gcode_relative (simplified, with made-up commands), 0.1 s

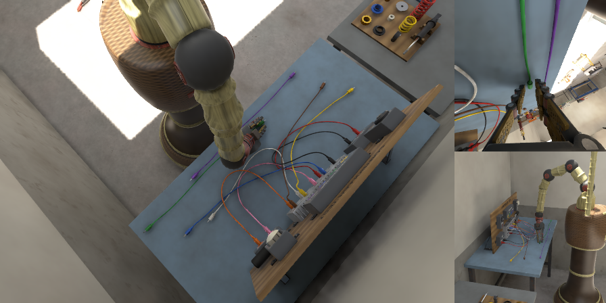R 400 164 27, -33 68 -66, -93 -11 35, 24. Base. Camera 679 -135 1046, -25 12 -96, 55 83 -4

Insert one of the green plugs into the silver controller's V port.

G91 G1 X0.1 Y0.7 Z-1.7 A0.0 B0.0 C0.0 S0.0
